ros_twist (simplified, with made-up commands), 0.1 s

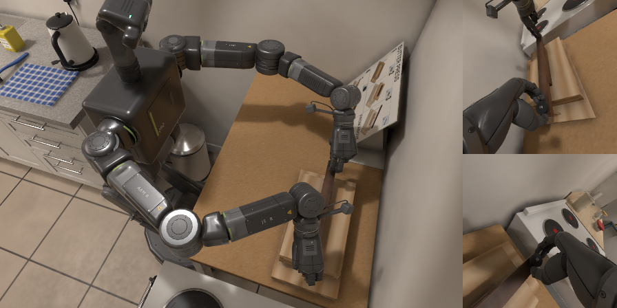R 620 -281 147, 0 0 -100, 39 -92 0, 29, tips 16 26 124, 24 72 125, 6 69 125, -10 43 56, -22 42 51. L 622 79 148, 0 1 -100, -30 95 1, 30, tips 13 -25 124, 24 -70 125, 7 -70 125, -10 -43 56, -22 -42 51. Base. Camera 561 -573 1045, -25 53 -81, 94 34 -6

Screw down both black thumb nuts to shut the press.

right_twist: {linear: {x: 0.006, y: 0.000, z: -0.001}, angular: {x: -0.01, y: 0.01, z: 1.31}}
right_gripper: {position: 0.039}
right_thumb: {thumb_x: 0.000, thumb_y: 0.000, thumb_z: 0.000}
right_index: {index_x: 0.000, index_y: 0.000, index_z: 0.000}
right_middle: {middle_x: 0.000, middle_y: 0.000, middle_z: 0.000}
right_ring: {ring_x: 0.000, ring_y: -0.005, ring_z: 0.015}
right_little: {little_x: -0.004, little_y: -0.001, little_z: 0.023}
left_twist: {linear: {x: 0.002, y: 0.001, z: -0.003}, angular: {x: 0.01, y: -0.03, z: 1.38}}
left_gripper: {position: 0.040}
left_thumb: {thumb_x: 0.000, thumb_y: 0.000, thumb_z: 0.000}
left_index: {index_x: 0.000, index_y: 0.000, index_z: 0.000}
left_middle: {middle_x: 0.000, middle_y: 0.000, middle_z: 0.000}
left_ring: {ring_x: 0.000, ring_y: 0.001, ring_z: 0.011}
left_little: {little_x: 0.000, little_y: 0.005, little_z: 0.011}
cmd_vel: {linear: {x: 0.000, y: 0.000}, angular: {z: 0.00}}
